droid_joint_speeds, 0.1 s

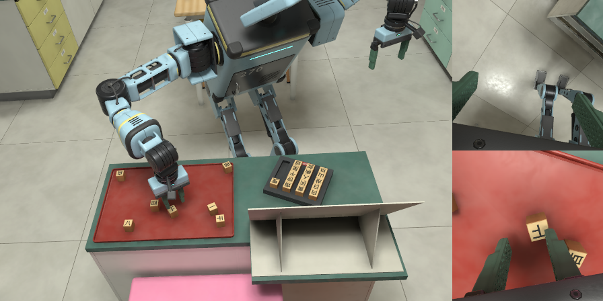R joints 124 77 -95 95 -90 86 13, 480 -506 68, -1 0 -100, 8 -100 0, 40. L joints 16 129 34 117 128 -83 42, 413 312 282, 0 0 -100, 0 -100 0, 110. Torso joints 309. Base. Camera 1286 -592 1056, -67 23 -71, 40 91 -8

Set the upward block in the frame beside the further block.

[-0.02, 0.04, 0.00, -0.03, 0.03, -0.01, -0.12, 0.64, 0.00, 0.00, 0.00, 0.00, 0.00, 0.00, 0.00, 0.00, 0.000, 0.000, 0.000, 0.00]
